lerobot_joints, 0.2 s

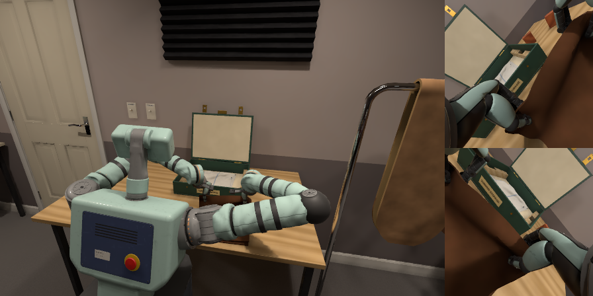R joints 81 113 -65 139 88 -56 66, 457 -304 96, 0 0 -100, 98 20 0, 4, tips 16 33 104, 18 54 103, 7 45 108. L joints 121 22 -82 106 100 -109 143, 451 -118 97, 0 0 -100, -100 8 0, 6, tips 12 -21 105, 19 -39 105, 3 -40 107. Torso joints 118. Base. Camera -382 -394 703, 90 22 -37, 24 -97 1
{"right_j1.pos": 80.9, "right_j2.pos": 112.8, "right_j3.pos": -64.5, "right_j4.pos": 139.3, "right_j5.pos": 88.3, "right_j6.pos": -56.1, "right_j7.pos": 65.6, "right_grip.pos": 5, "right_thumb_x.pos": 16.2, "right_thumb_y.pos": 33.0, "right_thumb_z.pos": 104.0, "right_index_x.pos": 17.9, "right_index_y.pos": 54.2, "right_index_z.pos": 103.2, "right_middle_x.pos": 7.1, "right_middle_y.pos": 44.8, "right_middle_z.pos": 108.2, "left_j1.pos": 121.0, "left_j2.pos": 21.8, "left_j3.pos": -81.6, "left_j4.pos": 106.1, "left_j5.pos": 100.3, "left_j6.pos": -109.3, "left_j7.pos": 142.7, "left_grip.pos": 7, "left_thumb_x.pos": 12.3, "left_thumb_y.pos": -20.9, "left_thumb_z.pos": 104.9, "left_index_x.pos": 18.6, "left_index_y.pos": -39.1, "left_index_z.pos": 104.5, "left_middle_x.pos": 2.8, "left_middle_y.pos": -39.6, "left_middle_z.pos": 106.6, "t1.pos": 118.1, "forward.pos": 0.0, "left.pos": 0.0, "turn_left.pos": 0.0}

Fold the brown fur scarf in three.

{"right_j1.pos": 82.0, "right_j2.pos": 114.3, "right_j3.pos": -63.1, "right_j4.pos": 139.2, "right_j5.pos": 91.3, "right_j6.pos": -56.2, "right_j7.pos": 64.0, "right_grip.pos": 0, "right_thumb_x.pos": 15.5, "right_thumb_y.pos": 51.8, "right_thumb_z.pos": 95.6, "right_index_x.pos": 17.1, "right_index_y.pos": 53.1, "right_index_z.pos": 103.1, "right_middle_x.pos": 4.0, "right_middle_y.pos": 31.2, "right_middle_z.pos": 101.0, "left_j1.pos": 122.7, "left_j2.pos": 22.7, "left_j3.pos": -81.0, "left_j4.pos": 106.5, "left_j5.pos": 101.6, "left_j6.pos": -109.8, "left_j7.pos": 142.6, "left_grip.pos": 0, "left_thumb_x.pos": 14.4, "left_thumb_y.pos": -46.4, "left_thumb_z.pos": 96.7, "left_index_x.pos": 15.1, "left_index_y.pos": -25.1, "left_index_z.pos": 97.5, "left_middle_x.pos": 4.4, "left_middle_y.pos": -30.5, "left_middle_z.pos": 101.3, "t1.pos": 118.2, "forward.pos": 0.0, "left.pos": 0.0, "turn_left.pos": 0.0}
